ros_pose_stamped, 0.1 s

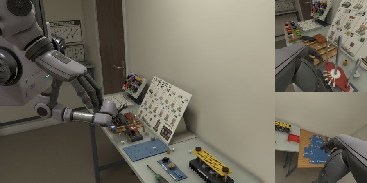R 325 -310 514, 0 0 -100, 100 0 0, 96, tips 15 -12 123, 26 105 124, 5 106 125, -16 106 122, -40 102 103. L 315 450 61, 47 12 -87, 32 -95 5, 53, tips 14 0 124, 25 -93 126, 5 -43 74, -11 -40 66, -27 -38 59. Base. Camera 554 -887 752, -12 94 -33, 99 11 -4
right_pose: {position: {x: 0.3253, y: -0.3104, z: 0.5143}, orientation: {x: -0.707, y: -0.707, z: 0.000, w: 0.000}}
right_gripper: {position: 0.0960}
right_thumb: {thumb_x: 0.0150, thumb_y: -0.0120, thumb_z: 0.1231}
right_index: {index_x: 0.0259, index_y: 0.1054, index_z: 0.1244}
right_middle: {middle_x: 0.0050, middle_y: 0.1063, middle_z: 0.1253}
right_ring: {ring_x: -0.0161, ring_y: 0.1062, ring_z: 0.1217}
right_little: {little_x: -0.0397, little_y: 0.1020, little_z: 0.1032}
left_pose: {position: {x: 0.3149, y: 0.4502, z: 0.0607}, orientation: {x: -0.954, y: -0.165, z: -0.252, w: 0.019}}
left_gripper: {position: 0.0535}
left_thumb: {thumb_x: 0.0144, thumb_y: 0.0004, thumb_z: 0.1241}
left_index: {index_x: 0.0247, index_y: -0.0929, index_z: 0.1256}
left_middle: {middle_x: 0.0050, middle_y: -0.0433, middle_z: 0.0738}
left_ring: {ring_x: -0.0113, ring_y: -0.0402, ring_z: 0.0656}
left_little: {little_x: -0.0271, little_y: -0.0380, little_z: 0.0595}
base: {forward: 0.0000, left: 0.0000, turn_left: 0.000}

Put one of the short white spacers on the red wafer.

left_pose: {position: {x: 0.2950, y: 0.4336, z: 0.0623}, orientation: {x: -0.961, y: -0.128, z: -0.246, w: 0.006}}
left_gripper: {position: 0.0491}
left_thumb: {thumb_x: 0.0154, thumb_y: -0.0046, thumb_z: 0.1241}
left_index: {index_x: 0.0247, index_y: -0.0889, index_z: 0.1256}
left_middle: {middle_x: 0.0050, middle_y: -0.0433, middle_z: 0.0733}
left_ring: {ring_x: -0.0114, ring_y: -0.0402, ring_z: 0.0652}
left_little: {little_x: -0.0272, little_y: -0.0380, little_z: 0.0596}
base: {forward: 0.0000, left: 0.0001, turn_left: 0.000}
